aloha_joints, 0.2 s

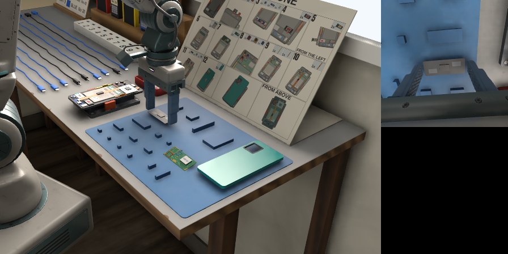R joints 31 7 10 127 -2 46 -2, 399 -131 20, 0 0 -100, 30 95 0, 74. Torso joints 388. Camera -329 -668 509, 73 46 -50, 55 -84 3
[0.536, 0.125, 0.178, 2.215, -0.030, 0.802, -0.031, 0.67, 0.388]

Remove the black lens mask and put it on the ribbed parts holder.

[0.525, 0.106, 0.175, 2.200, -0.024, 0.835, 0.034, 0.74, 0.388]
